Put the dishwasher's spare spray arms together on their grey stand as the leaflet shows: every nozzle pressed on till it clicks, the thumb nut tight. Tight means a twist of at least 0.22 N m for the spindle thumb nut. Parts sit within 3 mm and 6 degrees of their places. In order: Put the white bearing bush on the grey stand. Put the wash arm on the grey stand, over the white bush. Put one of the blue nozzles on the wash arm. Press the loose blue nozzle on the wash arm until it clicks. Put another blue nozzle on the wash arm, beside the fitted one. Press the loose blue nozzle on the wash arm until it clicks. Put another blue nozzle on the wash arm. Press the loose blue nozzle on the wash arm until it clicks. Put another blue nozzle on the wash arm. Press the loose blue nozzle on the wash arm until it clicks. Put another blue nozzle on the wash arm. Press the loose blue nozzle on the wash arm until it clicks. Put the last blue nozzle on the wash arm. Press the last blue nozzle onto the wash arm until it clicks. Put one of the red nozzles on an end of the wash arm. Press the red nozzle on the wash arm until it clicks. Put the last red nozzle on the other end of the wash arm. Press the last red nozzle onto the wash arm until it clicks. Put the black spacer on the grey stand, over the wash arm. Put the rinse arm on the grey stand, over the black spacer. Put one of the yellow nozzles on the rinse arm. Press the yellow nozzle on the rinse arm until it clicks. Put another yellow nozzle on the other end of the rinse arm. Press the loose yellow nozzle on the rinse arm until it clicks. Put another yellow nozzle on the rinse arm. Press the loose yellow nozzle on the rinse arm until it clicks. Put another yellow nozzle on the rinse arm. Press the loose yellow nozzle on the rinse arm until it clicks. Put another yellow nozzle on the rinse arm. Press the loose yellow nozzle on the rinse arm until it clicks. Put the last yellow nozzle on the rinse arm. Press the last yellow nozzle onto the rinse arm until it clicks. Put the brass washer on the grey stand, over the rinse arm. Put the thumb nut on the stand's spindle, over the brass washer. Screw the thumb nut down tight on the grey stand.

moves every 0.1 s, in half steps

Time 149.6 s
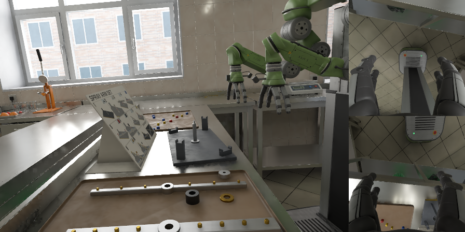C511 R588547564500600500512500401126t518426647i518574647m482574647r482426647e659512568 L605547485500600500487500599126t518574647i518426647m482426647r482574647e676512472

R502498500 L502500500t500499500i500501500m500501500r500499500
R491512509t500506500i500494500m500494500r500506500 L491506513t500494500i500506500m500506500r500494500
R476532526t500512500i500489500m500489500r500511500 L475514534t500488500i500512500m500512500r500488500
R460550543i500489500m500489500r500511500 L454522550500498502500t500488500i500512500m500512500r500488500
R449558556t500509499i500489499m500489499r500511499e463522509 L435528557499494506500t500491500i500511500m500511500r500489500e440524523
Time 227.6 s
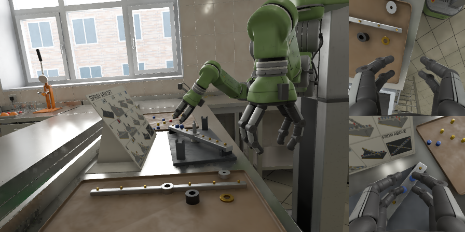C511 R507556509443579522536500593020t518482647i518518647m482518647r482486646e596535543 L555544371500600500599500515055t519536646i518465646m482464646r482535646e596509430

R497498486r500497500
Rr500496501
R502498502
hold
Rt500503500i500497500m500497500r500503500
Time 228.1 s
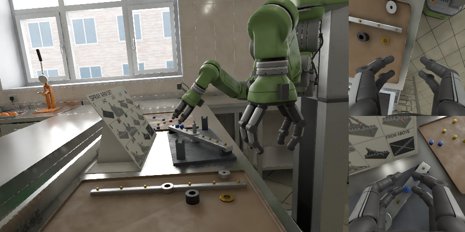C511 R507556507443579522536500593020t518482647i518518647m482518647r482482647e595534541 L555544371500600500599500516055t519536646i518465646m482464646r482535646e596509430

R502502502t500506500i500495500m500495500r500506500
R502504500m500495500
R502506500t500502499i500498499m500498499r500502499
R502506502t500508497i500488496m500488496r500512496
R502510502t500501500i500498500m500498500r500501500
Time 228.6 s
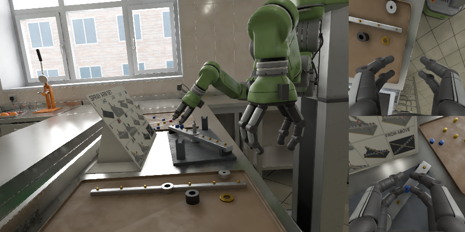C511 R507557506444580522536500593008t518489646i518512646m482512646r482489646e595535542 L555544371500600500599500516055t519536646i518465646m482464646r482535646e596509430

R502512502t500500501
R502514502
R502518502m500503502
R502522502
R502518502m500498500
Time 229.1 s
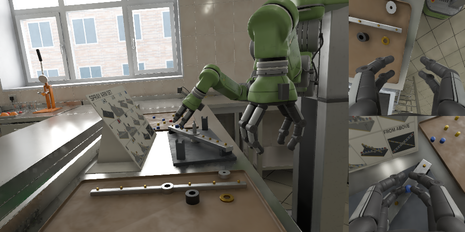C511 R507560507443579522537500593006t518489647i518511646m482515647r482489647e596536542 L556544371500600500599500515055t519536646i518465646m482464646r482535646e596509430

R502520500m500496499
R502522500m500495499
R502522500
Rm500493500
hold
Rm500492499
Rt500499500i500501500m500491499r500499500
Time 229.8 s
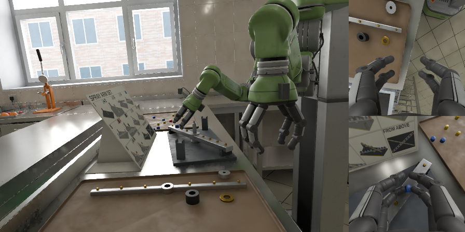C511 R507561507443579522536500593007t518489647i518511646m482516647r482488647e596537542 L556544371500600500599500515055t519536646i518465646m482464646r482535646e596509430

R500508500
R500496500m500490499
R500488500
R502482500m500490498
R502484502m500491497
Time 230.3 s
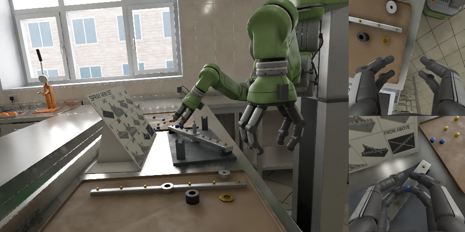C511 R507559507444580522536500593008t518488647i518512646m482511648r482487647e596536542 L555545371500600500599500516055t519536646i518465646m482464646r482535646e596509430

R504492502
R502498502
R502502502m500501499r500501500
R502508502m500503500
R502514502m500506501
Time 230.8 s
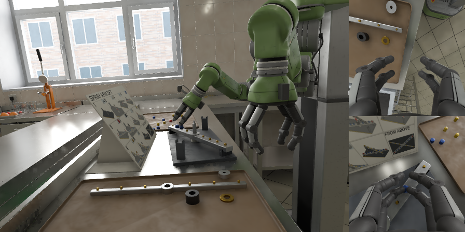C511 R507558506443579522536500593008t518488647i518512646m482507645r482487647e596536542 L556544371500600500599500516055t519536646i518465646m482464646r482535646e596509430

R502518502
R502524504m500504501
R502524504r500504499
R502528504m500502501
Rr500504500
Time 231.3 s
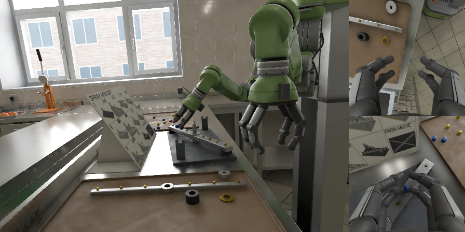C511 R507561506442579521537501593008t518488647i518512646m482512646r482486646e596537542 L556544371500600500599500516055t519536646i518465646m482464646r482535646e596509430

R502526506
Rr500504500
Rm500500501
hold
R503522508r500504501
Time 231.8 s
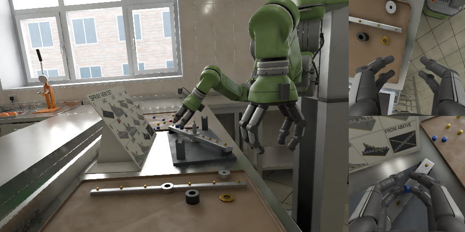C511 R507561506443579521536502593008t518488647i518512646m482513646r482487646e596537542 L556544371500600500599500516055t519536646i518465646m482464646r482535646e596509430

R503510508
R501498508r500505501
R500492506m500500501
R500488506
R502496506m500499500r500505499
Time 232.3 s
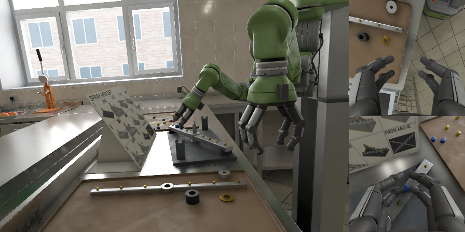C511 R507559506444580522536500593008t518488647i518512646m482513647r482488648e596536542 L555545371500600500599500516055t519536646i518465646m482464646r482535646e596509430

R504506504r500504498
R504516502
R504520504
R502524506
R502530506m500500499r500505498
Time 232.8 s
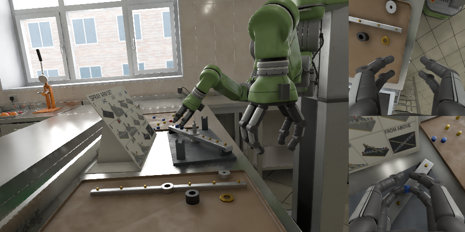C511 R507560506443579521536501593008t518488647i518512646m482513647r482487647e596537542 L556544371500600500599500516055t519536646i518465646m482464646r482535646e596509430

R505530508
Rr500505499
Rm500499500r500506499
Rm500498500
R503524508t500497500i500503500m500502500r500502500
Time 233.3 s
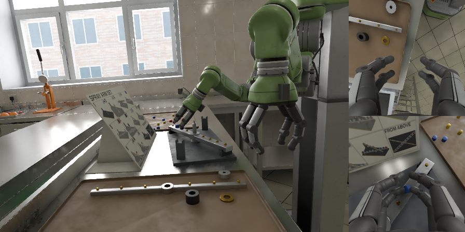C511 R507561506442579521536502593008t518488647i518512646m482513646r482487646e596537542 L556544371500600500599500516055t519536646i518465646m482464646r482535646e596509430

R503508508t500492499i500508500m500507500r500497500
R501490508t500493500m500508501r500496501
R500478506t500495500m500508501r500495501
R500472504m500503500
R504478502m500501500r500497500
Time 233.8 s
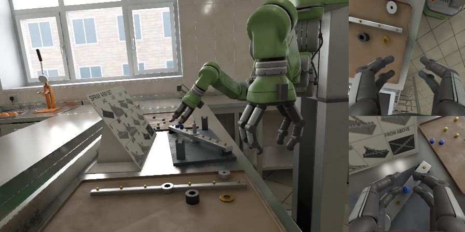C511 R507557507444580522536500593024t518480647i518520646m482521647r482482646e596535542 L555544371500600500599500515055t519536646i518465646m482464646r482535646e596509430

R504486500m500499500r500498500
Rm500499500
hold
hold
hold
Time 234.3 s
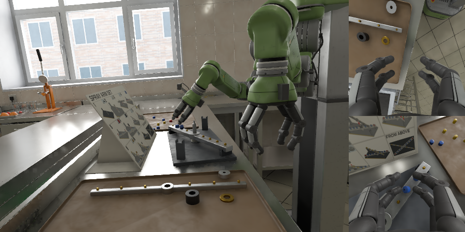C511 R507556506444579522536500593024t518480647i518520646m482521647r482480646e595535541 L555544371500600500599500516055t519536646i518465646m482464646r482535646e596509430

R500500496t500503500i500498500m500497500r500502500
R499500490t500505500i500495500m500495500r500505500
R499502492t500505500
Rt500505500i500495500m500495500r500505500
R502502502t500504500i500495500m500495500r500505500
